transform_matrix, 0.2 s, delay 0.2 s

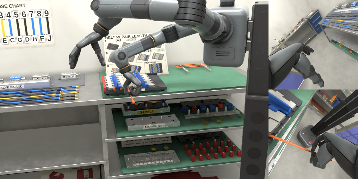R 509 38 44, 23 13 -96, -94 -24 -26, 0, tips 17 36 107, 24 53 108, 6 44 70, -13 41 62. L 542 403 303, 0 0 -100, -92 -39 0, 96, tips 17 13 122, 29 -106 123, 6 -107 125, -18 -107 121. Base. Camera -87 1515 598, 35 -89 -31, -93 -35 -3
right matrix: 0.266 -0.936 0.228 0.509 -0.961 -0.241 0.134 0.038 -0.071 -0.255 -0.964 0.044; gripper: 0.000; thumb: 0.017 0.036 0.107; index: 0.024 0.053 0.108; middle: 0.006 0.044 0.070; ring: -0.013 0.041 0.062
left matrix: 0.388 -0.922 0.002 0.542 -0.922 -0.388 0.000 0.403 0.001 -0.001 -1.000 0.303; gripper: 0.096; thumb: 0.017 0.013 0.122; index: 0.029 -0.106 0.123; middle: 0.006 -0.107 0.125; ring: -0.018 -0.107 0.121
base: 0.000 0.000 0.000

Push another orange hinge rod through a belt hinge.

right matrix: 0.266 -0.936 0.229 0.515 -0.961 -0.241 0.133 0.030 -0.070 -0.256 -0.964 0.044; thumb: 0.018 0.038 0.107; index: 0.024 0.051 0.107
left matrix: 0.388 -0.922 0.002 0.542 -0.922 -0.388 -0.001 0.404 0.001 -0.001 -1.000 0.303
